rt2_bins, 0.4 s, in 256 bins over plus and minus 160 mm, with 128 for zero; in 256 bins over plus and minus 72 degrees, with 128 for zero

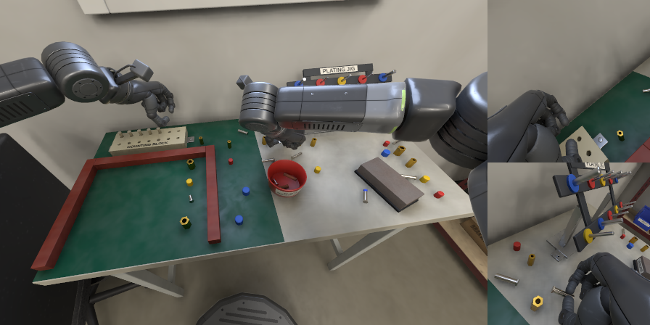R 563 -35 21, 20 12 -97, 53 -85 0, 0, tips 17 37 106, 20 54 107, 7 44 65, -9 40 58, -21 40 52. L 566 270 89, 9 -23 -97, -100 -2 -9, 11, tips 18 -28 106, 18 -65 108, 7 -44 74, -10 -40 65, -22 -39 59. Base. Camera 162 13 406, 64 9 -77, 12 -99 -2

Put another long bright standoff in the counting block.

0 96 152 158 145 104 172 255 129 129 127 128 127 128 128 129 128 127 129 128 128 128 128 116 48 159 96 129 127 225 128 128 128 128 128 128 128 128 128 128 128 128 128 128 128 128 128 128
